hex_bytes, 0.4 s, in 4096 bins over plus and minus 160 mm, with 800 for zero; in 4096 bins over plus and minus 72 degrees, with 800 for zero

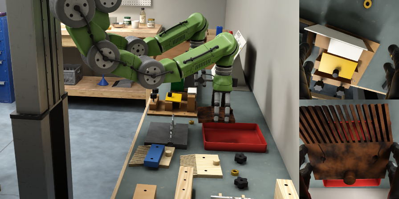R 266 506 1349, -2 100 0, 9 0 100, 126, tips 18 -75 145, 18 75 145, -18 75 145, -18 -75 145. L 211 476 1689, 0 100 0, 20 0 -98, 126, tips 18 74 147, 18 -74 147, -18 -74 147, -18 74 147. Base. Camera 620, 0 32 95, 100 -1 0

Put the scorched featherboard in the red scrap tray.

6D17EF9CA8097FC7F00E7800800800800800800800800800800800800800800800800800800000800800800800800800800800800800800800800800800
